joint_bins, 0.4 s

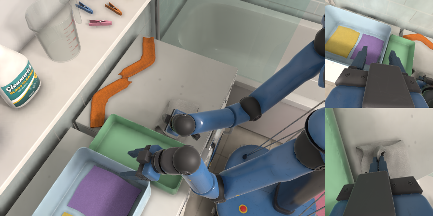R joints -48 41 75 -39 -114 30, 548 110 906, 39 -43 -82, -8 -90 43, 7. L joints 28 34 129 17 -113 -9, 571 411 1106, 77 11 -63, 11 -99 -3, 63. Torso joints 569. Base. Camera 342 693 1995, 20 -49 -85, -93 -38 0

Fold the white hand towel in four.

128 128 128 128 128 128 80 128 128 128 128 128 128 172 128 128 128 128
